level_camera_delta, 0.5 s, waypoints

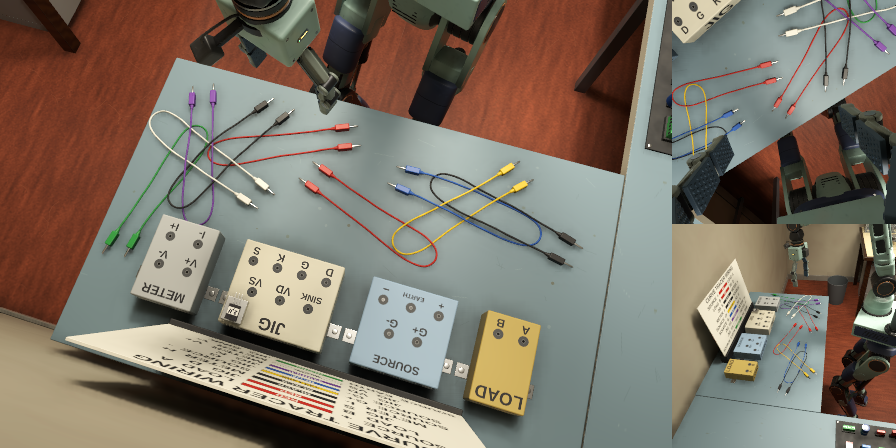R -69 658 412, 7 99 8, -79 1 61, 112. Base. Camera 1772, -1 95 30, 100 1 0

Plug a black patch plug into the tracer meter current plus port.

R455577555527510475424 B500500500
